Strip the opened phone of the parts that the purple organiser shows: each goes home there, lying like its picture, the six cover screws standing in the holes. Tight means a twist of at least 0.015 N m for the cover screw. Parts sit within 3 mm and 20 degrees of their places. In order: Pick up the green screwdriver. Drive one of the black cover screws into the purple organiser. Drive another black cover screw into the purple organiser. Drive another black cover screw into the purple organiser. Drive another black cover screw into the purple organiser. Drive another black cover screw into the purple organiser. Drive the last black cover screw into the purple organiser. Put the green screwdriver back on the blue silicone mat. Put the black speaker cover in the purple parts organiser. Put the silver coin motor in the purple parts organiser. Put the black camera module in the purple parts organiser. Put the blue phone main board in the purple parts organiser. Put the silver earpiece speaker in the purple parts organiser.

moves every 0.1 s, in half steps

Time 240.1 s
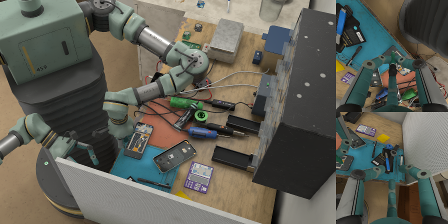C555 R438782389578550463450515415036t500474646i523513647m478512646e354729357 L463790421500600500414500551007t500514646i510496647m492497646e524722454

L514452493500590500500e508490510
L543452478500620500500e516502530
L572470466500620500500t501469479i475522476m522518481e519518544
L595490457500614500500t501466475i470524470m527520475
L605498452500614500500t501466475i469524468m528521473
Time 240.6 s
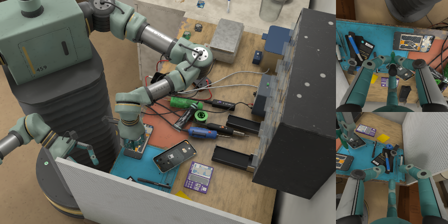C555 R438782389578550463450515415036t500474646i523513647m478512646e354729357 L475784415500600500478500597006t500514646i510496647m492497646e527723461

L606498450500616500500t501467476
L608498448498618499500t501467477
L606498450498618499500t501467477i469524469e500534519
L606498450498618499500e495536508
L608496451498618499500e489534498
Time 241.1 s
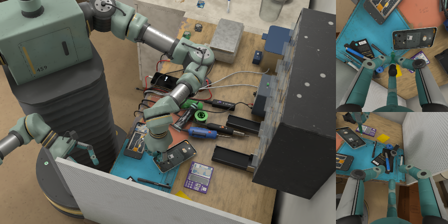C555 R438782389578550463450515415036t500474646i523513647m478512646e354729357 L498784404499600500559500581006t500514646i509496647m492497646e528729467

L611496450498620499500e486530489
L610496452499620497500e483528479
L608498451499620497500
L591512459499612497500
L565536470498602499500
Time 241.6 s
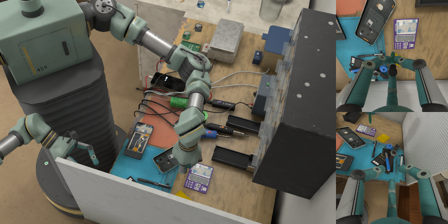C555 R438782389578550463450515415036t500474646i523513647m478512646e354729357 L521785393499600501600501510006t500514646i509496647m492497646e525735463

L536550485498578499500
L513542494498546499500
L501524498
L497510501t501471481i474522476m522519480
L497504501t501474484i479520481m518517485
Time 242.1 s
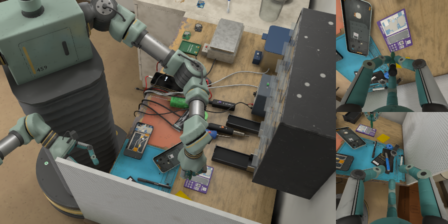C555 R438782389578550463450515415036t500474646i523513647m478512646e354729357 L524793392499600500598501482006t500514646i510496647m492497646e522741462

Lt501474484
Lt501474484i478520481
Lt501472483
Lt501472482
hold
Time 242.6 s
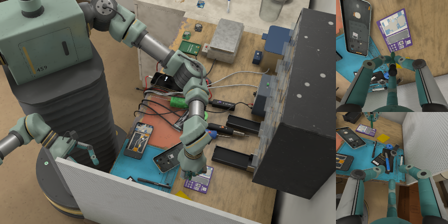C555 R438782389578550463450515415036t500474646i523513647m478512646e354729357 L524793392500600500598500483007t500514646i510495647m492497646e522741462

hold
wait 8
L496498502
L496500502
L496504502
L497506501
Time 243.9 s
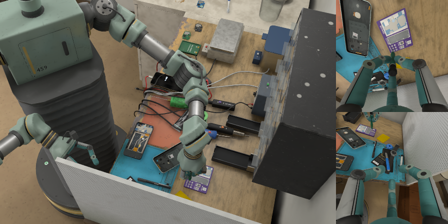C555 R438782389578550463450515415036t500474646i523513647m478512646e354729357 L524794392500600500598500483007t500514646i510495647m492497646e522741462

L497506501
L497506501
L499504502
L499504502t501471481i476521479m520517483
L499500502t501472482i478520481m519517484
Lt501472483
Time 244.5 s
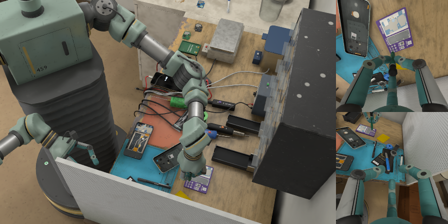C555 R438782389578550463450515415036t500474646i523513647m478512646e354729357 L524795392500600500598500483007t500514646i510495647m492497646e521742462

Lt501470480i475522477m522518481
Lt501467477i472523473m525520477
Lt501466475i469524469m528521473
Lt501467476
L496498502t501467476
L496496502t501467476
L495496504
L495494504t501469479i471523473m526520477
Lt501474484i478520480m519517484
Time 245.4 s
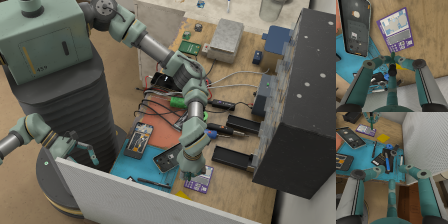C555 R438782389578550463450515415036t500474646i523513647m478512646e354729357 L524795392500600500598500483006t500514646i510496647m492497646e522742462

L493494503i478520481m518517485
Lt501474484
L493494503t501472483
L493490503
L493484503t501472482m519517484
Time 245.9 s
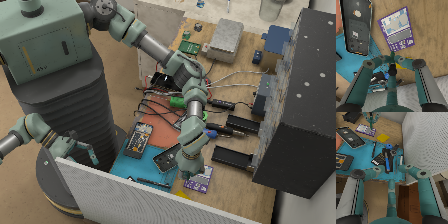C555 R438782389578550463450515415036t500474646i523513647m478512646e354729357 L523795392500600500598500483007t500514646i510495647m492497646e522742463

L496480502
L496478502
hold
L498490503
hold
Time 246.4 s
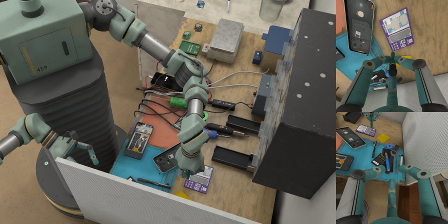C555 R438782389578550463450515415036t500474646i523513647m478512646e354729357 L522792392500600500598500483007t500514646i510495647m492497646e523740463

L499496502
hold
hold
L494472506500544500500
L481452514500588500500
L452450533498626499500e508500517
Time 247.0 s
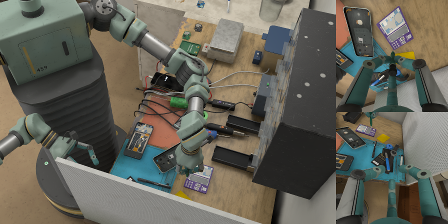C555 R438782389578550463450515415036t500474646i523513647m478512646e354729357 L521787393500600500589500455007t500514646i510495647m492497646e523739463

L417470554498634499500t501470480i476521479m521518482e505518529
L392490568500636500500t501468478i473522475m524519478e502532534
L384496572500636500500t501466476i470524471m527521475e498532529
L379498572502638501500t501466476i469524469m529521473e494530520
L381498573500638500500e491528513
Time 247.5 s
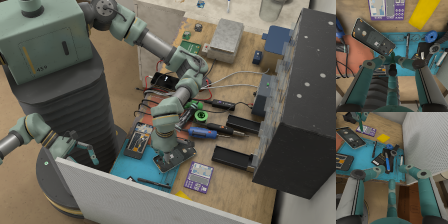C555 R438782389578550463450515415036t500474646i523513647m478512646e354729357 L499785407500600499510499400006t500514646i510496647m492497646e524744470

L380498570501636498500t501467476m528521473e492518502
L382498569500636500500e490514493
L382498569502636501500e492502483
L387502565502634501500e484506473
L410520551502622501500e481520481
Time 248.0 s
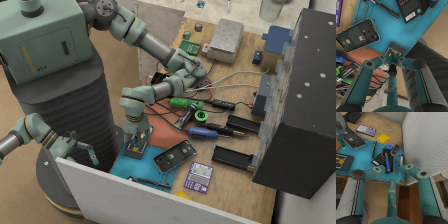C555 R438782389578550463450515415036t500474646i523513647m478512646e354729357 L474785422501600499421500438006t500514646i510496647m492497646e523746469

L439540535502602501500
L469542518502566501500
L487532508
L496516502t501471481i474522476m522519480
L499508502t501474484i478520481m518517484
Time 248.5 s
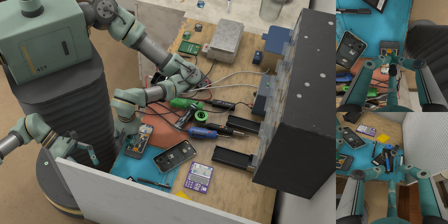C555 R438782389578550463450515415036t500474646i523513647m478512646e354729357 L469792425500600500404500472006t500514646i510496647m492497646e519754469

Lt501474484
L499500502t501473484
Lt501472482
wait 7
L500500500
L500502500
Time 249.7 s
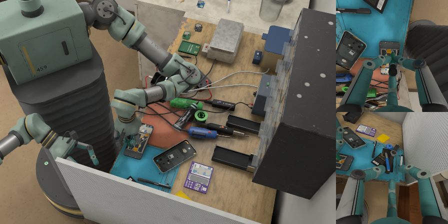C555 R438782389578550463450515415036t500474646i523513647m478512646e354729357 L469793425500600500404500472007t500514646i510496647m492497646e518754470

L500506500
L499506502
L499506502
Lt501471481i476521479m521518482
Lt501469479i473522475m524519479
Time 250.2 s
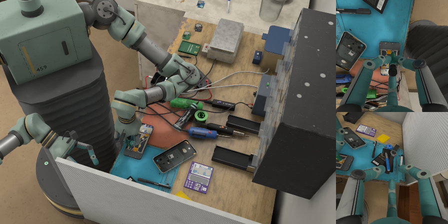C555 R438782389578550463450515415036t500474646i523513647m478512646e354729357 L469794425500600500404500472006t500514646i510496647m492497646e518755470

Lt501467477i470523471m527521475
Lt501467476i469524469m528521472
L499502502500492500500t501467476m528521473
L498504503500452500500t501467476
L498504506500406500500
L498504506500372500500e514474497
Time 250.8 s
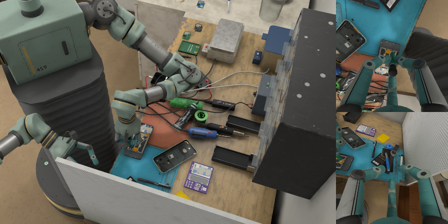C555 R438782389578550463450515415036t500474646i523513647m478512646e354729357 L469794425500600500412500452006t500514646i510496647m492497646e519754470

L498504506500358500500
L497504505500354500500e512476493
L496502507502352501500
L494504506502352501500e508476491
L495504504502352501500e508476491
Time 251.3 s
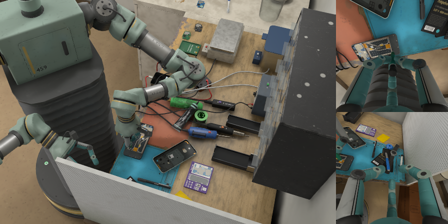C555 R438782389578550463450515415036t500474646i523513647m478512646e354729357 L468794425500600500508500400006t500514646i510496646m492497646e522747469

L494504501500352500500
L494504501500352500500
L494504501500352500500e505478489
L496504499500352500500
L496504499502352501500
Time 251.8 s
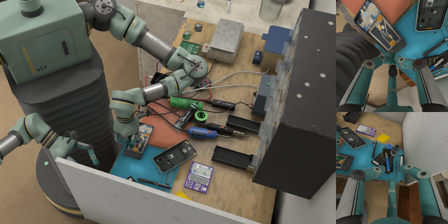C555 R438782389578550463450515415036t500474646i523513647m478512646e354729357 L467794425500600500591500460006t500514646i510496646m492497646e524741466

L497504498500354500500e504482491
L498504499500354500500
L498504499500354500500
L501504498500352500500e504482493
L501504498499352502500
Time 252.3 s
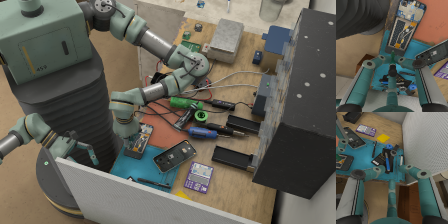C555 R438782389578550463450515415036t500474646i523513647m478512646e354729357 L467794424501600500580500560006t500514646i510496646m492497646e525735463

L501504498499352502500
L503504499500352500500
L503504499500352500500e506486499
L504504501500352500500
L503504502500352500500
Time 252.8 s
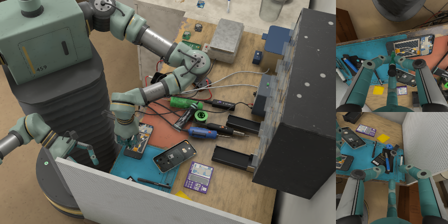C555 R438782389578550463450515415036t500474646i523513647m478512646e354729357 L468794424500600500486500599006t500514646i510496646m492497646e526731462

L505504503500352500500
L504504505500352500500e504486501
L504502505500360500500
L502498504500400500500
L501492503498446499500
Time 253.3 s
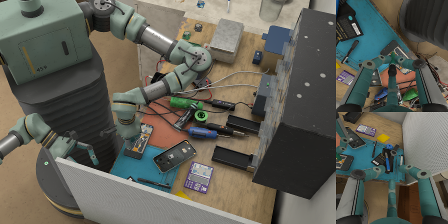C555 R438782389578550463450515415036t500474646i523513647m478512646e354729357 L469794424500600501412500547006t500514646i510496647m492497646e527726462

L501492503
Lt501469479i471523473m525521477
L499494502t501474484i478520481m518518484
Lt501474484
Lt501474484
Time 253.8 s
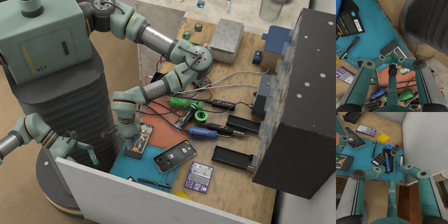C555 R438782389578550463450515415036t500474646i523513647m478512646e354729357 L469793424500600500410500543007t500514646i510496647m492497646e527725462

L499498502500508500500t501473483m518517484
L497496501500548500500
L497494501500592500500e498516503
L494494501500628500500
L494496501500642500500t501470480i475521477m522519480
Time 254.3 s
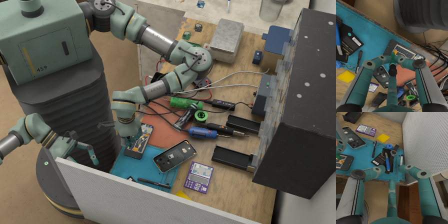C555 R438782389578550463450515415036t500474646i523513647m478512646e354729357 L468793424500600500443500582007t500514646i510496647m492497646e527727462

L493498503500646500500t501467477i471522473m525520476e495526504
L494496501500646500500t501466476i469524469m528522473
L495498504500646500500t501467476
L496496502500646500500t501467476e492526505
L495498504500646500500t501467476
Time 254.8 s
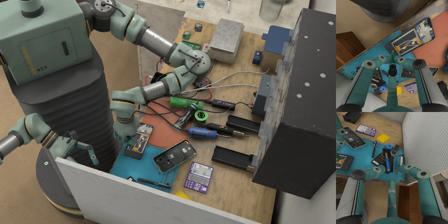C555 R438782389578550463450515415036t500474646i523513647m478512646e354729357 L468793424500600500545500589006t500514646i509496647m492497646e526731463

L495498504500646500500
L497498505500646500500e494526506
L498498506498646499500
L498498506498646499500e492532509
L498498506498646499500
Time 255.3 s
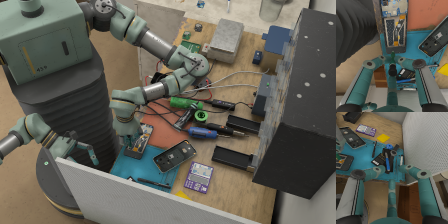C555 R438782389578550463450515415036t500474646i523513647m478512646e354729357 L467793425500600500600500504006t500514646i509496647m492497646e525737465

L500498507501646498500e490532508
L501498506501646498500
L502496504500646500500
L502498504500646500500e490532512
L503498502500646500500
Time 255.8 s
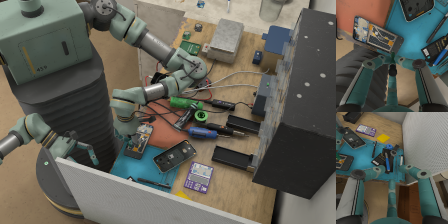C555 R438782389578550463450515415036t500474646i523513647m478512646e354729357 L468793425500600500551500414006t500514646i509496647m492497646e523743467

L503498502500646500500
L502498501500646500500e486536510
L503496499500646500500
L501498498500646500500e480542509
L501496498498646499500
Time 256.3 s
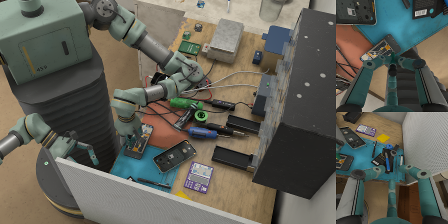C555 R438782389578550463450515415036t500474646i523513647m478512646e354729357 L469793425500600500449500414006t500514646i509496647m492497646e520750469

L501498498500646500500
L501498498500638500500e478538505
L501500498500598500500
L498502499e491518503
L499502502e499504502
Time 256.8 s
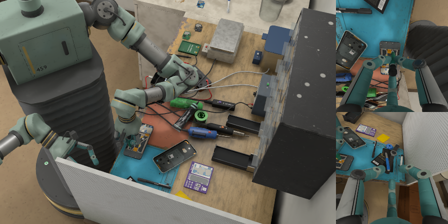C555 R438782389578550463450515415036t500474646i523513647m478512646e354729357 L469793425500600500404500472006t500514646i509496647m492497646e517757470

L499500502500502500500t501471481i474521477m523519480e503498499
Lt501474484i478519481m518517484
Lt501474484
hold
Lt501472482
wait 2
L499500502
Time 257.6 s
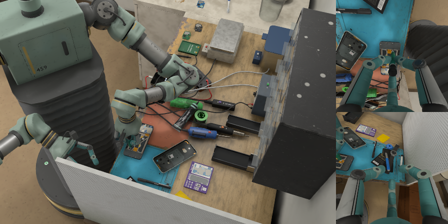C555 R438782389578550463450515415036t500474646i523513647m478512646e354729357 L469793425500600500404500472007t500514646i510495647m492497646e517756470

L498502503
L496504502
L496506502500492500500
L498504503500454500500e510486499
L499504504500408500500t501470480i475521477m522519480
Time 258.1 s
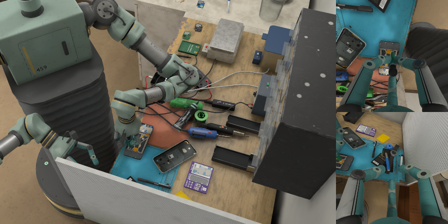C555 R438782389578550463450515415036t500474646i523513647m478512646e354729357 L469794425500600500408500460006t500514646i510495647m492497646e517756470

L499504504500372500500t501468478i472523473m526520476
L497504505500356500500t501467476i469524469m529522472
L496504507500352500500m528522473e515470495
L496504507500352500500e510474495
L494504506500352500500e509478494
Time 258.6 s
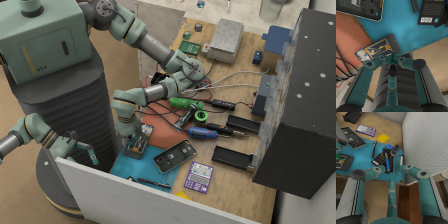C555 R438782389578550463450515415036t500474646i523513647m478512646e354729357 L469794425500600500487500401006t500514646i509496646m492497646e522748469

L495504504500354500500e508476491
L493504503500352500500
L494504501500354500500
L494504501502352501500e505478489
L496504499502352501500
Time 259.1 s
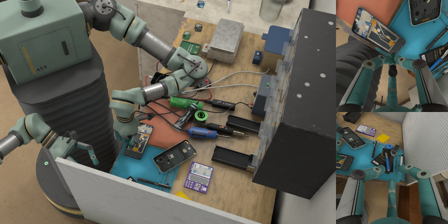C555 R438782389578550463450515415036t500474646i523513647m478512646e354729357 L468794425500600500581500441006t500514646i509496646m492497646e524742466

L496504499502352501500
L496504499500352500500e504480491
L497504498500354500500
L498504499500354500500
L499504497500354500500e503484492
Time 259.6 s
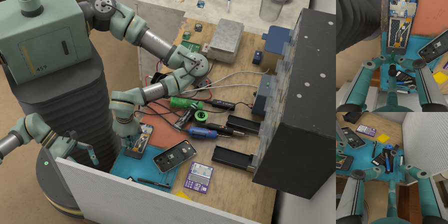C555 R438782389578550463450515415036t500474646i523513647m478512646e354729357 L467794425500600500595500532006t500514646i509495646m492497646e525736464

L501504498500352500500
L501504498500352500500
L503504499500352500500e503484495
L503504499500352500500
L503504499499352502500
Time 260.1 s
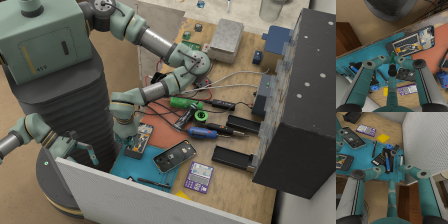C555 R438782389578550463450515415036t500474646i523513647m478512646e354729357 L468794424500600500507500600006t500514646i509495646m492497646e526732462

L504504501500352500500e504484498
L503504502500352500500
L504504505500352500500
L502502504500360500500e503488499
L502498504500400500500
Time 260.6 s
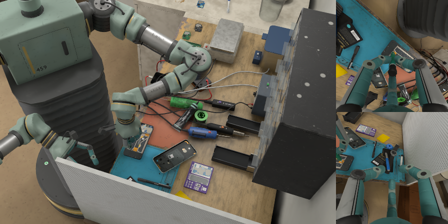C555 R438782389578550463450515415036t500474646i523513647m478512646e354729357 L468794424500600500417500556006t500514646i509495646m492497646e527727462

L501492503
hold
Lt501469479i471523473m526520476
Lt501474484i478520481m519517484
hold
L499496502
L499496502500506500500t501472483m519517484
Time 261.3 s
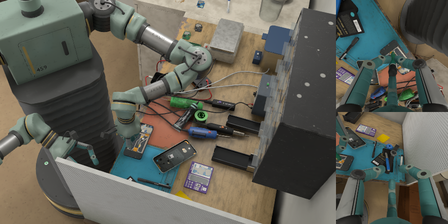C555 R438782389578550463450515415036t500474646i523513647m478512646e354729357 L469793424500600500410500544007t500514646i510495647m492497646e527726461

L497494501500546500500
L496494502500592500500
L494494501500630500500e496520502
L494496501500642500500t501470480i476520479m521518482
L494498501500646500500t501468477i473522475m524520478
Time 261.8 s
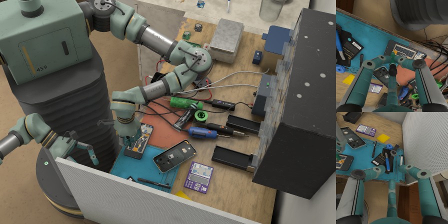C555 R438782389578550463450515415036t500474646i523513647m478512646e354729357 L468793424500600500444500583007t500514646i510495647m492497646e526728462

L494498501500646500500t501466475i470523471m527521474
L493498503500646500500t501467476i469524469m529522472e493528503
L493496503500646500500
L494498506500646500500
L497496505500646500500e496528509
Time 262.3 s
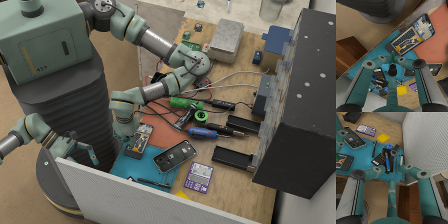C555 R438782389578550463450515415036t500474646i523513647m478512646e354729357 L467793424500600500554500584006t500514646i509496647m492497646e525733463

L497498508500646500500
L498498506500646500500
L500498507500646500500e495528511
L501498506500646500500
L501498506500646500500
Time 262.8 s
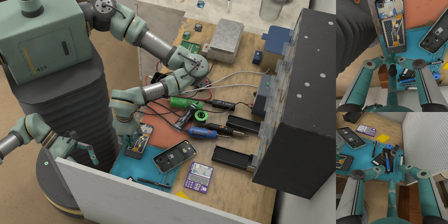C555 R438782389578550463450515415036t500474646i523513647m478512646e354729357 L467793425500600500600500493006t500514646i509496647m492497646e524738465

L501498506500646500500e491530511
L502496504498646499500
L502498504500646500500e489536514
L503498502500646500500
L504498501500646500500
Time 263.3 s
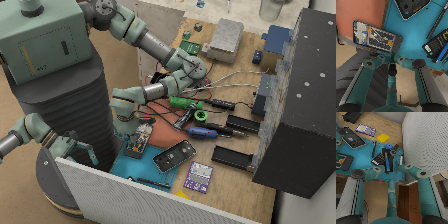C555 R438782389578550463450515415036t500474646i523513647m478512646e354729357 L468793426500600500551500414006t500514646i509496647m492497646e523745468

L503498499500646500500e486536510
L503498499498646499500
L501498498500646500500
L501498498498646499500e481538507
L501496498500646500500
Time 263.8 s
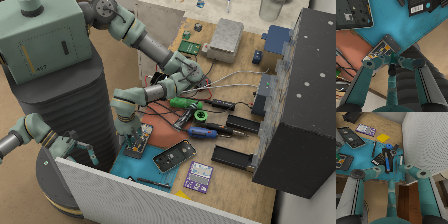C555 R438782389578550463450515415036t500474646i523513647m478512646e354729357 L469793425500600500449500414006t500514646i509496647m492497646e520751469

L499498497500638500500e476542504
L499498497500598500500
L497502501
L499502502e499502502
Lt500471481i474521477m522519480
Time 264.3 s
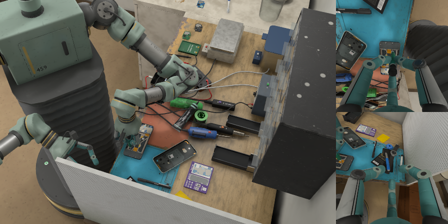C555 R438782389578550463450515415036t500474646i523513647m478512646e354729357 L469793425500600500404500472006t500514646i509496647m492497646e517757470

Lt500474484i478520481m518517484
L499498502500500500500
hold
Lt500472482
L499496502
hold
L500498500
L500500500
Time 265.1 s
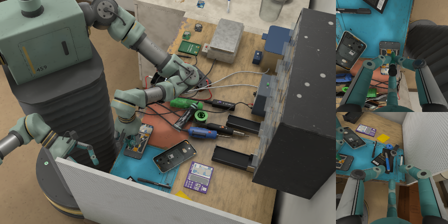C555 R438782389578550463450515415036t500474646i523513647m478512646e354729357 L469793425500600500404500472007t500514646i510495647m492497646e517756470

L500504500
L499506502500492500500
L498506503500452500500
L498504506500406500500i476520479m521518482e508484498
L498504506500370500500t500470480i473522475m524520479
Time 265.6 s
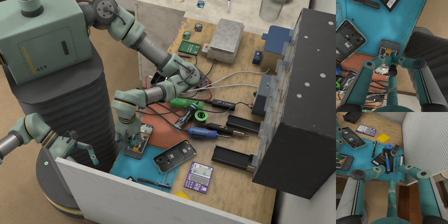C555 R438782389578550463450515415036t500474646i523513647m478512646e354729357 L469794425500600500417500444006t500514646i510495647m492497646e518755470

L498504506500358500500t500467477i470523471m527521475
L497504505500354500500i469524469m528522473e515472495
L497504505500354500500
L494502506500352500500
L494504506500352500500e511472490
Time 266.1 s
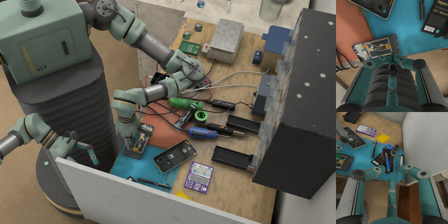C555 R438782389578550463450515415036t500474646i523513647m478512646e354729357 L469794425500600500498500400006t500514646i509496646m492497646e522748469

L493504503500352500500e507478490
L494504501500352500500
L494502501502354501500
L494502501502352501500e507478490
L496504499500352500500
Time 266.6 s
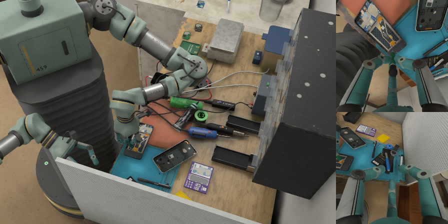C555 R438782389578550463450515415036t500474646i523513647m478512646e354729357 L468794425500600500591500460006t500514646i509496646m492497646e524742467

L496504499500352500500
L497504498500354500500e505478489
L498504499500354500500
L498504499500352500500e504484493
L499504497500352500500
